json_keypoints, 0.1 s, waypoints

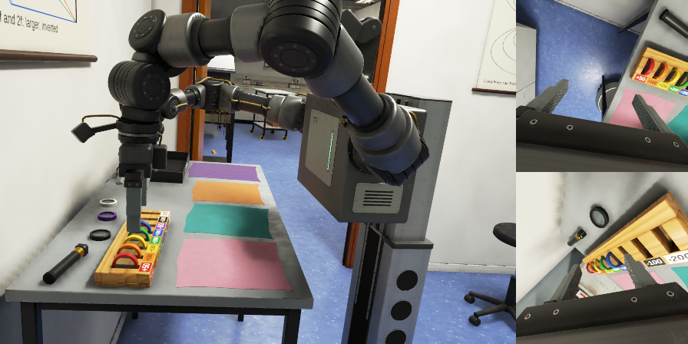R 615 -91 124, 16 67 -72, -58 -53 -62, 73. L 560 327 213, 0 0 -100, 0 -100 0, 110. Base. Camera 499 1008 464, -19 -95 -25, -98 18 9
{"right": {"points": [595.5, -171.8, 210.6, 642.1, -66.8, 152.8, 588.3, -115.7, 95.0]}, "left": {"points": [559.7, 326.5, 332.5, 559.6, 261.5, 212.5, 559.6, 391.5, 212.5]}, "base": [0.0, 0.0, 0.000]}

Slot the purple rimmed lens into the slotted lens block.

{"right": {"points": [600.9, -185.1, 211.4, 642.1, -75.9, 157.2, 605.7, -133.2, 93.7]}, "left": {"points": [559.3, 325.9, 332.9, 559.2, 260.9, 212.9, 559.2, 390.9, 212.8]}}
